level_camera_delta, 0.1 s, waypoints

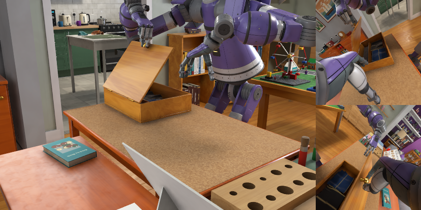R -59 160 1420, -8 100 -5, 57 0 -82, 8, tips 15 30 124, 16 62 125, 7 45 63, -11 43 56. L 155 261 1208, 0 100 0, 81 0 -58, 96, tips 15 12 123, 21 -104 125, 4 -106 125, -13 -107 122. Base. Camera 1239, 0 30 95, 100 1 0

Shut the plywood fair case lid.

R529527521500501499492t502522493i503478492m500500500r500500500 L500500501500501500500t500500500i500499500m500500500r500500500 B500500500
